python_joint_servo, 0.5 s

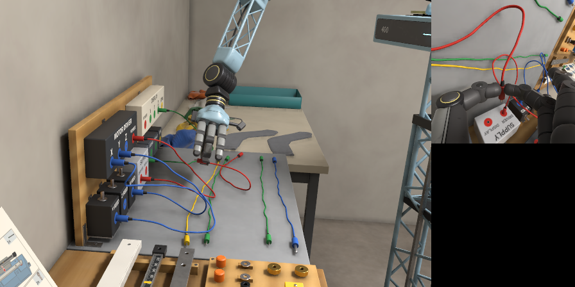R joints 51 79 34 101 11 16 -133, 676 -74 83, 24 58 -78, 5 80 60, 3, tips 0 -16 158, 30 94 176, 0 11 160, -30 94 177. Torso joints 839. Base. Camera 880 1143 529, -18 -94 -30, -98 18 4
arm.servo_j([0.898, 1.376, 0.600, 1.763, 0.189, 0.278, -2.326])
arm.gripper.move(0.003)
arm.move_thumb(0.000, -0.016, 0.158)
arm.move_index(0.030, 0.094, 0.176)
arm.move_middle(0.000, 0.011, 0.160)
arm.move_ring(-0.030, 0.094, 0.177)
torso.move(0.839)
base.move(0.000, 0.000, 0.000)

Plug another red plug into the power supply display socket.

arm.servo_j([0.933, 1.556, 0.697, 1.543, 0.239, 0.336, -2.290])
arm.gripper.move(0.000)
arm.move_thumb(0.000, 0.008, 0.142)
arm.move_middle(0.000, -0.025, 0.130)
